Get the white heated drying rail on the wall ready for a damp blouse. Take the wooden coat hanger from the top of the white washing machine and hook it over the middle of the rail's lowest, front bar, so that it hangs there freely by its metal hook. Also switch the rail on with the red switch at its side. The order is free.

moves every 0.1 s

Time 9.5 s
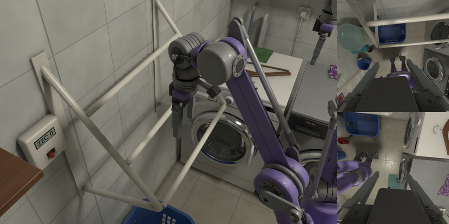C542 R639639484500600500548500588080e632628401 L512645399500600500547500588080e567640347

hold
L496500499500500501500
L491501497501500502491
L481502493503500505500
L471503489505500508485
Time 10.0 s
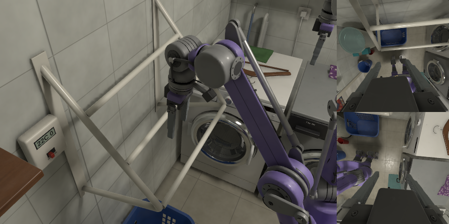C542 R639639485500600500547500588080e632628401 L506646397495600503547500588064e569639345

L462504485506500510500
L454504483507501512491
L450505482508501514500
L450506481508500514490
L451506480508500515500
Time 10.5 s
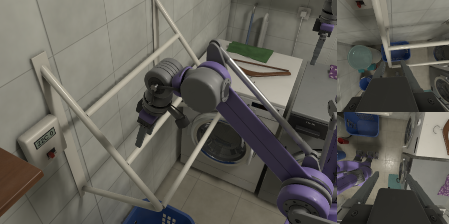C542 R639639484500600500547500588080e632628401 L481649387473595517548498587044e574633334

L450506480508500515492
L450507481508500515500
L450507482508499516495
L451508485508499516500
L451510489508499516500
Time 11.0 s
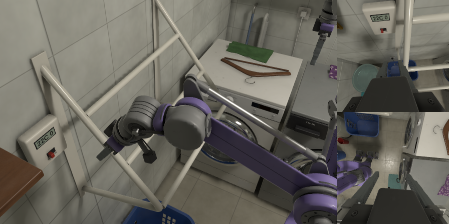C542 R639639484500600500547500588080e632628401 L457652379450582529548498587031e579631328

L450512494507499516500
L451514499507500517500
L452516506508500517500
L454517511508499516500
L459517516508499514500
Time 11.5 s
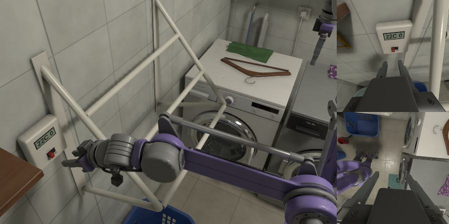C542 R639639484500600500547500588080e632628401 L428661381427556540548500588031e574632328

L466516518507500513500
L475513515504500510500
L485508510502500506500
L493504505502500503500
L497501502
